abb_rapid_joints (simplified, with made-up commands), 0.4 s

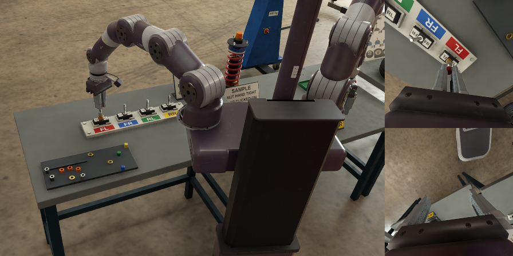R joints 40 17 21 127 0 14 -40, 270 -365 229, 0 0 -100, 0 100 0, 94. L joints 38 67 14 55 0 43 12, 471 513 107, 0 0 -100, -77 64 0, 13. Torso joints 889. Base. Camera -859 378 1013, 78 -15 -60, -12 -99 9
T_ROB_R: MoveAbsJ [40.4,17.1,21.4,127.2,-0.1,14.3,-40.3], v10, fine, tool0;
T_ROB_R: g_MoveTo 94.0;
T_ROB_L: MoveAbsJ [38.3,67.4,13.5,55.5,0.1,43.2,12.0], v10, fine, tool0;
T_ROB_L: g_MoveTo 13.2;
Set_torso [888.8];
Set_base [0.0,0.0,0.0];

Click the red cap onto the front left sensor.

T_ROB_L: MoveAbsJ [38.6,69.0,13.1,54.2,0.5,43.8,11.5], v20, fine, tool0;
T_ROB_L: g_MoveTo 0.2;
Set_base [0.1,0.3,0.0];
